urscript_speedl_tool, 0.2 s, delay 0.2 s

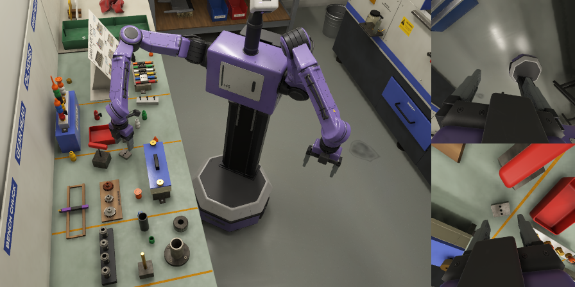R -328 1281 1056, 0 100 0, -85 0 53, 62. L 452 1106 830, 0 100 0, -90 0 43, 94. Base. Camera 1351, 4 76 64, 100 -6 0

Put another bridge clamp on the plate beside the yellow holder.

speedl(in_tool([0.020, -0.006, 0.046, 0.00, 0.00, 0.00]), a=5) # right
rq_move(87) # right
speedl(in_tool([0.000, 0.000, 0.000, 0.00, 0.00, 0.00]), a=5) # left
rq_move(0) # left
set_base([0.000, 0.000, 0.00])
